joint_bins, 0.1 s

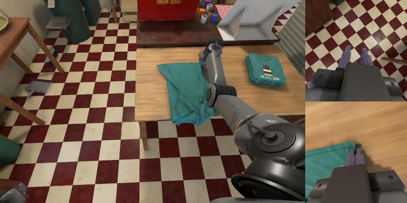R joints 32 38 51 44 11 -74 -17, 390 -848 805, 16 -26 -95, -82 -57 1, 5. L joints 14 7 -13 118 28 -96 -20, 556 223 942, 57 -2 -82, -10 -99 -5, 28. Torso joints 387. Base. Head -52 58. Camera 202 -54 1506, 33 -42 -85, -79 -62 0

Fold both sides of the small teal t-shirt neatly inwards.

128 129 128 127 128 128 128 35 128 128 128 128 128 128 128 77 128 128 128 128 128 128
